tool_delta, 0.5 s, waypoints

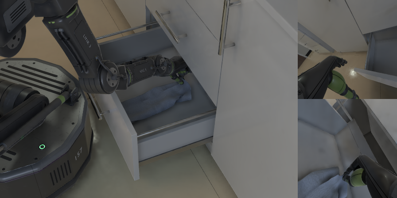R 98 1264 1271, 35 94 3, 43 -19 88, 0, tips 15 38 125, 17 51 126, 7 45 63, -11 43 56, -22 42 51. L -298 1026 1359, 0 100 0, -41 0 -91, 96, tips 15 12 123, 21 -106 124, 4 -106 125, -13 -107 122, -28 -104 102. Camera 1420, -1 73 68, 100 2 0

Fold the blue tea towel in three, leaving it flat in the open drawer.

R518510522503504497501t502522492i503480491m500500500r500500500l500500500 L500500500500500500500
